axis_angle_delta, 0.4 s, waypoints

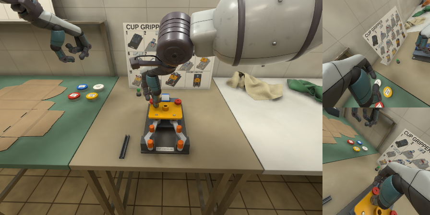R 720 42 92, 0 -1 -100, 91 41 0, 31, tips 21 32 153, 34 84 155, 9 84 154. L 823 336 195, 0 0 -100, -87 50 0, 8, tips 24 -38 133, 26 -78 136, 8 -54 93. Base. Camera 265 1 392, 80 2 -60, 2 -100 0

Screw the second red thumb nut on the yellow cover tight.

right position: 0.1 -0.1 0.0; rotation: 0.04 0.02 1.00 31.7; gripper: 3.2; thumb: 0.0 0.0 0.0; index: 0.0 0.1 0.0; middle: 0.0 -0.1 0.0
left position: 0.0 0.1 -0.1; rotation: 0.06 0.99 0.10 0.1; gripper: 0.7; thumb: 0.0 0.0 0.0; index: 0.0 0.0 0.0; middle: 0.0 0.0 0.0
base: 0.0 0.0 0.0
